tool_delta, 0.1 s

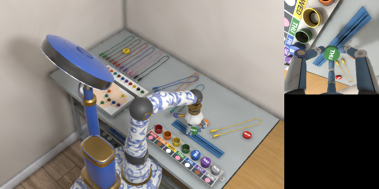R 288 1404 1085, 10 100 0, 57 -6 82, 41, tips 0 -28 145, 24 14 145, -26 14 145. Base. Camera 1487, 1 73 69, 100 -2 0

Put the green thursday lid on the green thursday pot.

R492450497500498501485t500509497i487493495m512493495 B500500500
